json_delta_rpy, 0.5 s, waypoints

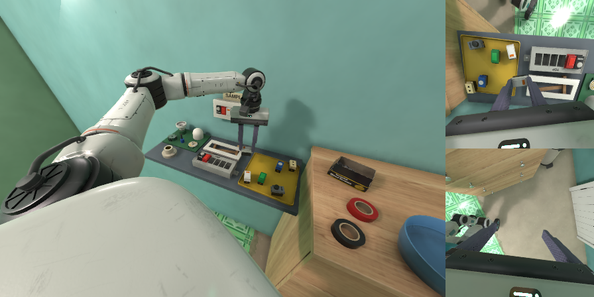R 307 -523 1064, 0 0 -100, 0 -100 0, 128. L 493 399 969, 3 -2 -100, -64 76 -3, 39. Base. Head 53 38. Camera 122 69 1342, 47 63 -62, 80 -60 0

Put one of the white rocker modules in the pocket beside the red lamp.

{"right": {"position": {"x": -0.1, "y": 0.0, "z": 0.0}}, "left": {"position": {"x": -55.3, "y": 44.5, "z": 0.3}, "rotation": {"roll": 2.3, "pitch": -2.4, "yaw": -50.7}, "grip": 0.23}, "base": {"forward": -0.1, "left": 0.0, "turn_left": 0.0}, "head": {"pan": -0.1, "tilt": 0.0}}
